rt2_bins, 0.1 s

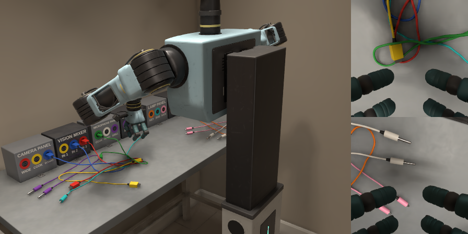R 330 -366 141, 0 0 -100, -26 97 0, 24, tips 19 -20 109, 19 20 109, -19 20 109, -19 -20 109. L 431 -13 93, 0 0 -100, 94 -34 0, 29, tips 19 22 109, 19 -23 109, -19 -23 109, -19 23 109. Base. Camera -540 859 641, 62 -71 -33, -76 -64 -4

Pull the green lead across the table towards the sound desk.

0 128 128 128 128 128 128 200 128 128 128 128 128 128 128 128 128 128 128 128 128 128 128 128 128 128 189 128 128 128 128 128 128 128 128 128 128 128 128 124 138 128
